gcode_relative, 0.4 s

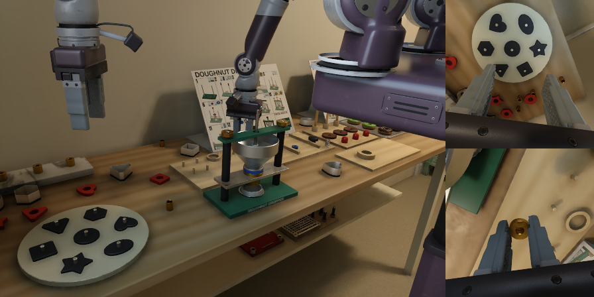R 436 1 116, 1 0 -100, 89 45 1, 24. L 403 476 290, 0 0 -100, -65 76 0, 60. Base. Camera -169 740 480, 63 -68 -38, -72 -69 3

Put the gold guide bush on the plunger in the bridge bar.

T1 G91 G1 X-39.0 Y28.4 Z90.4 A0.1 B0.0 C6.2 S14.4
